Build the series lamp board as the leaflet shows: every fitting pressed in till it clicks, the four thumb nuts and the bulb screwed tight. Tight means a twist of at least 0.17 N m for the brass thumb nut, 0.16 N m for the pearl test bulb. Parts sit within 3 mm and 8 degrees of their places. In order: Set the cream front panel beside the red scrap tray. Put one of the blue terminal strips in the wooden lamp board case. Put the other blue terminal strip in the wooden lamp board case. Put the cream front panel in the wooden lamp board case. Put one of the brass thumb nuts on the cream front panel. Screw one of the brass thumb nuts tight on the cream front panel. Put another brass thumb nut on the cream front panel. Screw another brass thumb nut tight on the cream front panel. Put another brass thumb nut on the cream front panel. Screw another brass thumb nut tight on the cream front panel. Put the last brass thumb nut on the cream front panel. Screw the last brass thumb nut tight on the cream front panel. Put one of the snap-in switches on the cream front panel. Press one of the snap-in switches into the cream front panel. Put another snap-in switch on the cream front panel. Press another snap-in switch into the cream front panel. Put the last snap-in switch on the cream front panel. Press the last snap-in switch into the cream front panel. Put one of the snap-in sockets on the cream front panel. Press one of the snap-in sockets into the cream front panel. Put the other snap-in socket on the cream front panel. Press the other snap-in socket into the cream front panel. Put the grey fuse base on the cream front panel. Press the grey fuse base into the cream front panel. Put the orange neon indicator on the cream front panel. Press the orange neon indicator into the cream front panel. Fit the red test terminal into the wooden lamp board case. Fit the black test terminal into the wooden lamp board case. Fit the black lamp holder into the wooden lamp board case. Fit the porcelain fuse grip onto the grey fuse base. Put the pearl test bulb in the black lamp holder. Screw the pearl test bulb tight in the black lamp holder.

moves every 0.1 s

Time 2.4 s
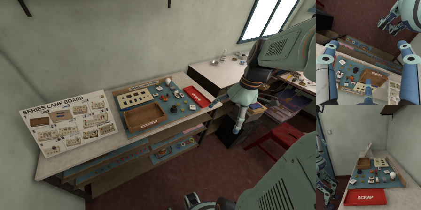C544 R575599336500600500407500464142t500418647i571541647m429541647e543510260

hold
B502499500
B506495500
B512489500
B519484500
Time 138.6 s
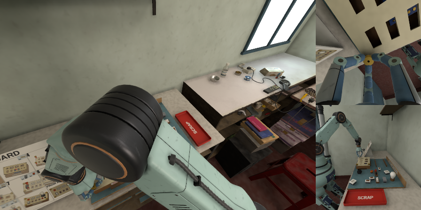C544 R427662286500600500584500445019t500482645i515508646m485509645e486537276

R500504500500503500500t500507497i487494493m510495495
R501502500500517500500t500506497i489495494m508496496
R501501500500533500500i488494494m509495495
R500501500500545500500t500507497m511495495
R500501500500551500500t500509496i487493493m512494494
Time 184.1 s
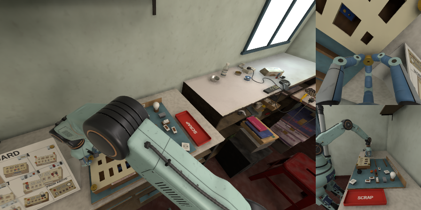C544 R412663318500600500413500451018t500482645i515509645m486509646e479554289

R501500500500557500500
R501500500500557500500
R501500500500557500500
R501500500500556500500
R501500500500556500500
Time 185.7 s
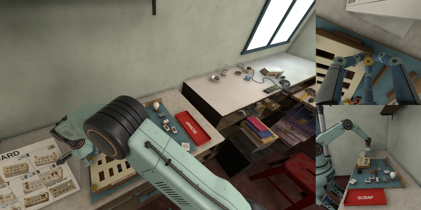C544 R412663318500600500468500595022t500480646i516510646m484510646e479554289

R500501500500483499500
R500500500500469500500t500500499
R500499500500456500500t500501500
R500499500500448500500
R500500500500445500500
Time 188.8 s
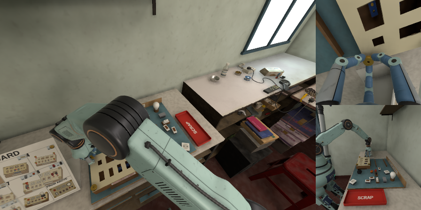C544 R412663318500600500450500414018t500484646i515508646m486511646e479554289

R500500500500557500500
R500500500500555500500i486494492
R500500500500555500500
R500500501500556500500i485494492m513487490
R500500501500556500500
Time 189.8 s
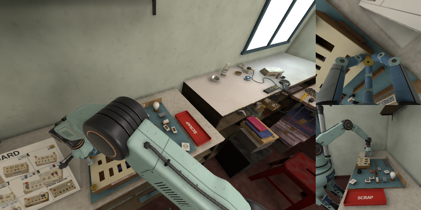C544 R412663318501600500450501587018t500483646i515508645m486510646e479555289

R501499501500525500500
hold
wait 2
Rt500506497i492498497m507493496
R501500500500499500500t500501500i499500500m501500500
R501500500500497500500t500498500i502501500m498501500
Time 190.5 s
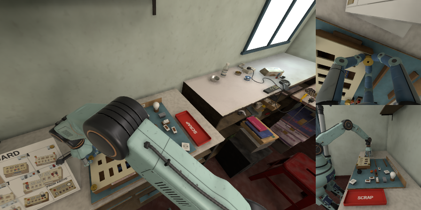C544 R412663318501600500471501596019t500482646i515508646m485510646e479555289

R501500500500493500500t500496500i503502500m496502500
R501500500500482500500
R501500500500468500500m499500500
R500500500500456500500t500498500m499500500
R500500500500448500500i501501500
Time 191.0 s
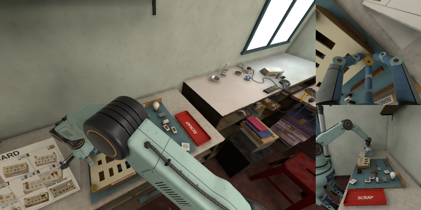C544 R412663318501600500431501572027t500478646i518510646m482512646e479554289

R500500500500445500500i502501501m499500501
R500500500500444500500t500499500
R500500500500444500500m499500500
R500500500500444500500m499500500
R500499500500444500500
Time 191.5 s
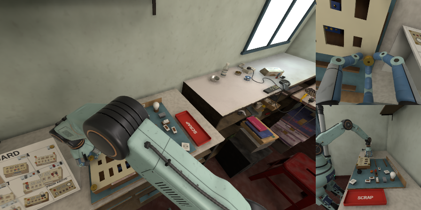C544 R412663318500600500403501475030t500477647i520511647m480512647e479554289

R500499500500444500500
R500500499500443500500
R500501499500444500500
R499500500500444500500
R500500500500445500500
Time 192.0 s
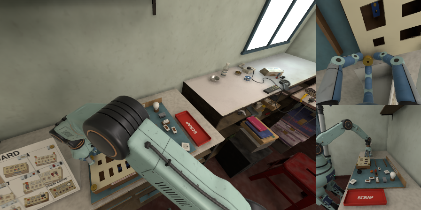C544 R412663318500600500475500403030t500477647i520511647m480512647e479554289

R500500500500450500500
R500500500500458500500
R500500500500475500500
hold
hold
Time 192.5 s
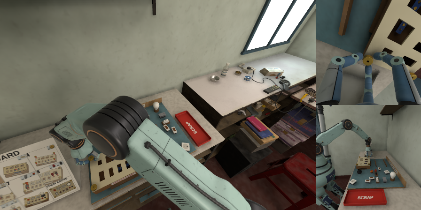C544 R412663318500600500535500406030t500477647i520511647m480512647e479554289

hold
Rt500505500i496498500m504497500
R500500500500501500500
R500500500500503500500t500505500i495498500m505497500
R500500500500506500500t500501499i499500499m502500499
R500500500500518500500t500504498i495497497m505497497
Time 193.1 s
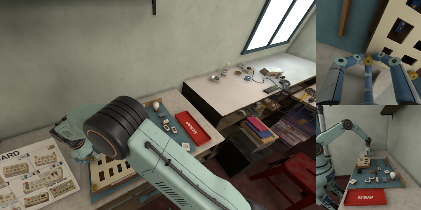C544 R412663318500600500530500405022t500480647i516509647m484509647e479554289

R500500500500532500500t500508496i490494494m510494494
R500500500500544500500t500512495i486492493m513491493
R500500501500552500500t500509496i488494494m511492494
R500499501500555500500t500510495i487494493m512491493
R500499501500555500500t500511495i486493493m513490492
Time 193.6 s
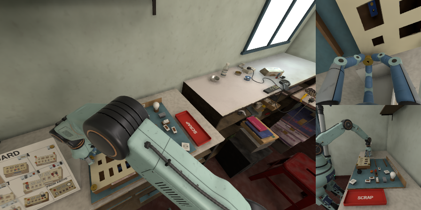C544 R412663318500600500449500414019t500482646i515508645m486509646e479554289

R500499501500556500500
R501499500500556500500
R501499500500556500500m512489492
R501499501500556500500
R501499501500556500500
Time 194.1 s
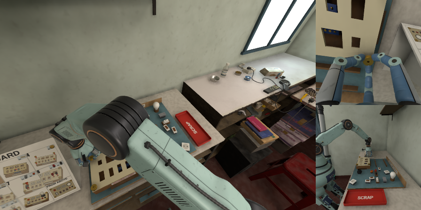C544 R412663318500600500400500502018t500483645i515509646m486510646e479554289

R501499500500556500500
R501500500500556500500
R501500500500556500500
R501499500500550500500
R501499500500542500500
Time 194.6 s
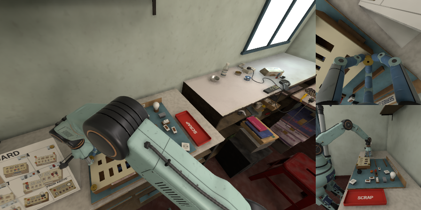C544 R412663318500600500450500587018t500483646i515509646m486509645e479554289

R501499500500525500500
R501499500500509500500
hold
Ri485493492m512488492
Rt500508496i489495494m509491494
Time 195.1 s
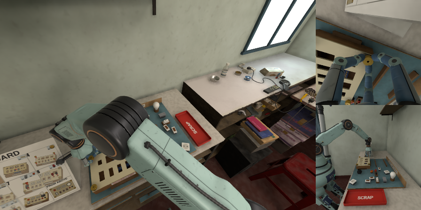C544 R412663318500600500471500596018t500483646i515509646m486509645e479554289

R501499500500499500500t500503499i496498498m503497498
R501499500500498500500t500499500i501500500m499501500
R501499499500497500500t500497500i503501500m497502500
R501500500500494500500i502501500
R500500500500482500500
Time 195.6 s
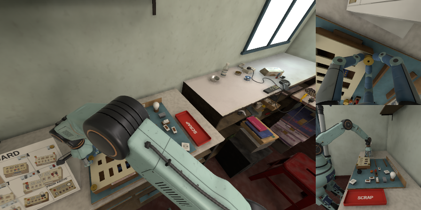C544 R412663318500600500466500594025t500480646i518510646m483511646e479554289

R500500500500468500500
R500500499500456500500
R500500500500448500500t500499500i501501500m498500500
R500500500500444500500t500498501m498500501
R500500500500443500500i502501501
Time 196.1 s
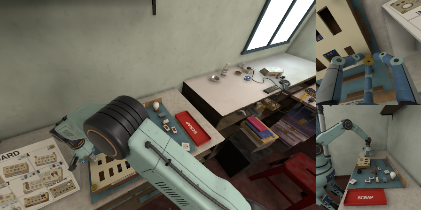C544 R412663318500600500407500538027t500478646i519511646m481511646e479554289

R500500500500443500500m499501501
R500500500500444499500t500499500m499500500
R500500500500444499500
R500500499500443500500
R500500500500444500500
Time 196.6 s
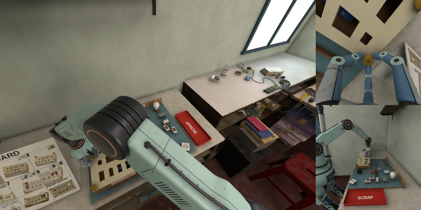C544 R412663318500600500423500437030t500477647i520511647m480511646e479554289

R500500500500443500500
R500500500500444500500
R500500500500444500500
R500500500500449500500
R500500500500458500500
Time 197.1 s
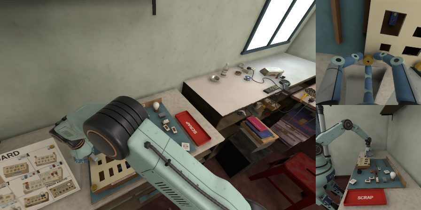C544 R412663318501600500515500401030t500477647i520511647m480511646e479554289

R500500500500475500500
hold
hold
hold
Rt500505500i495498500m504498500
R500500500500501500500
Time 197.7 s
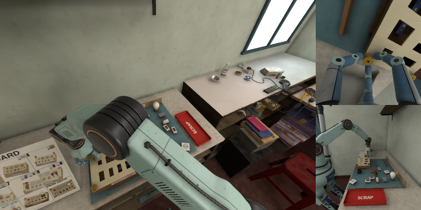C544 R412663318501600500536500407029t500478647i519511647m480511646e479554289

R500500500500503500500t500505500i495497500m504498500
R500500500500506500500t500502500i496498500m504498500
R500500500500518500500t500503498i495497497m504498498
R500501500500532500500t500507497i491495495m507496496
R500501500500544500500t500509496i488494493m510493494
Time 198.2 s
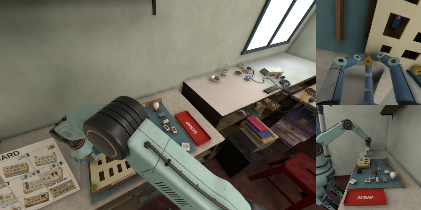C544 R412663318501600500509500400020t500482646i515508646m485510646e479554289

R500500500500552500500t500509496
R500500500500556500500t500510495i488493493m511491493
R500500500500557500500t500511495i486492493m512490493
R500500500500557500500t500512495i486492492m513489492
R500499501500556500500
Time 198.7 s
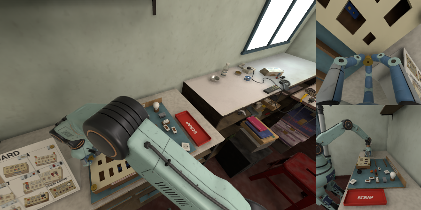C544 R412663318500600500419500441018t500483646i514509646m485510646e479554289

R501499501500557500500t500511495
R501500500500557500500
R501500500500556500500
R501500500500556500500
R501500500500557500500
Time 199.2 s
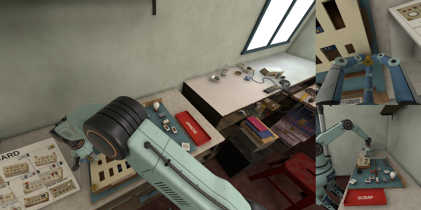C544 R412663318500600500410500543018t500483646i514509646m485510646e479554289

R501500500500555500500
R501500500500550500500
R501499500500542500500i486491492m512488492
R501499500500525500500
R501500500500509500500
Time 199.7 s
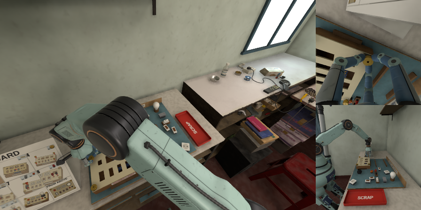C544 R412663318500600500469500595018t500483646i514509646m485509646e479554289

hold
hold
R501499499500499500500t500509496i489493494m509491494
R501499499500498500500t500503499i496498499m503497499
R501500499500497500500t500499500i501500500m499500500
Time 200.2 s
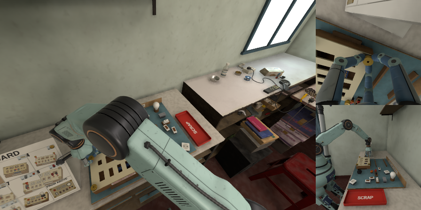C544 R412663318500600500470500595020t500482646i515509647m485510646e479554289

R501500500500493500500t500497500i503501500m497501500
R501500500500481500500t500496500i503501500m497501500
R501500500500468500500
R500500500500455500500i501500499m499501500
R500500500500447500500
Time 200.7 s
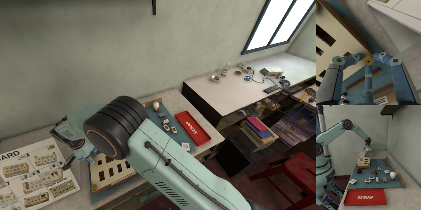C544 R412663318500600500424500565027t500478646i518511646m482511646e479554289

R500500500500444500500i502501500m499500500
R500500500500443500500t500499500
R500500500500443500500m498500500
R500500500500443500500
R500500500500443500500i501500500
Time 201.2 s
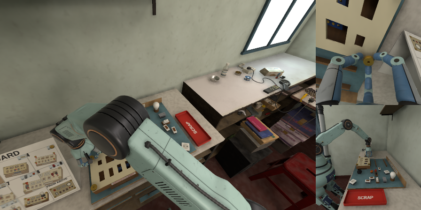C544 R412663318500600500407500463029t500477646i519512646m480511646e479554289

R500500500500443500500
R500500499500444500500
R500500499500444500500
R500500500501443500500
R500500500501444500500
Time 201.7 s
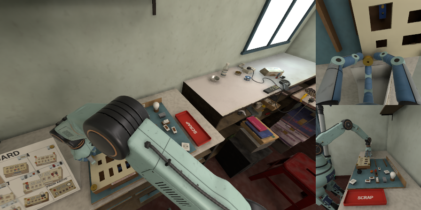C544 R412663318500600500489500401030t500477646i520512646m480511646e479554289

R500499500500449500500
R500499500500458500500
R500500500500475500500
hold
R500500500500499500500
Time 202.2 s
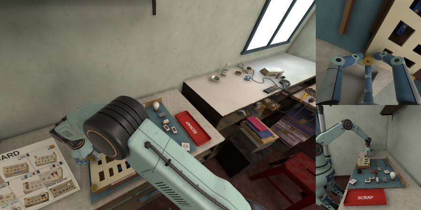C544 R412663318500600500539500408030t500477646i520512646m480511646e479554289

hold
Rt500504500i496498500m503498500
R500500500500501500500
Rt500504500i496498500
R500500500500502500500t500499500i496498500m503498500
R500501500500506500500t500499500i497498500m503498500
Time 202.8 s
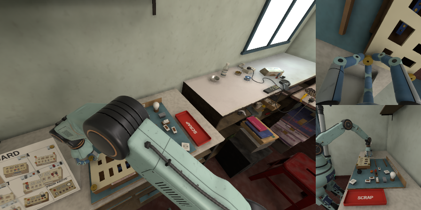C544 R412663318500600500536500407022t500480647i516509647m483509646e479554289

R500501500500518500500i501500500m503498501
R500500500500532500500t500504499i496498498m503499499
R499500501500545500500t500508497i491495496m507496496
R499500501500553500500t500511495i487493493m511492492
R500500501500556500500t500512495i486492492m513490492
